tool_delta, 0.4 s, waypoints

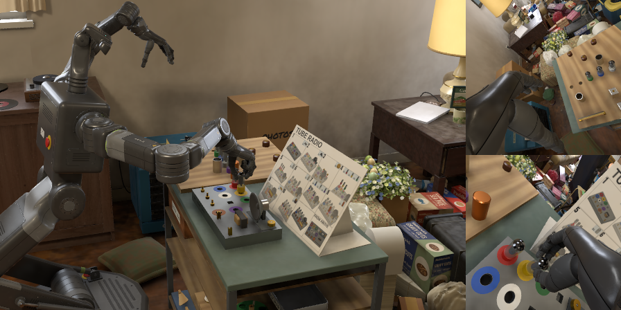R 34 896 1924, 0 100 1, 87 -1 49, 17, tips 15 31 124, 24 63 125, 5 63 125, -10 43 56, -22 41 51. L -290 602 2330, 0 100 0, -88 0 -47, 96, tips 15 12 123, 21 -106 124, 4 -106 125, -13 -107 122, -28 -104 102. Base. Camera 1006, 0 39 92, 100 -1 0

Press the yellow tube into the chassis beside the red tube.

R500500511500500500485t502525491i498486495m500488495r500500500l500500500 L500500500 B500500500
